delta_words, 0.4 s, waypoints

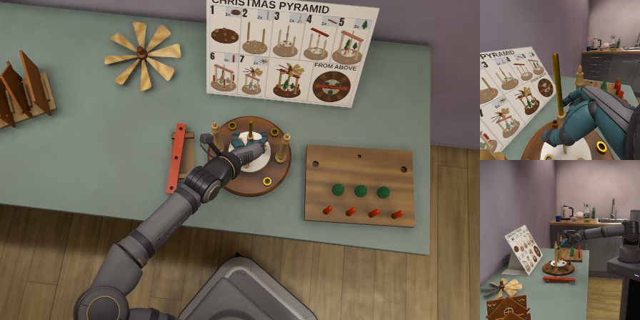R 18 1032 357, -1 66 75, 100 0 2, 31, tips 13 10 104, 13 70 106, 6 37 62. Base. Camera 1192, -1 96 27, 100 1 0

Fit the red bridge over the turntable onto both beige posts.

R right 1 up 12 near 25 close 1t500500500i500499499m500500500
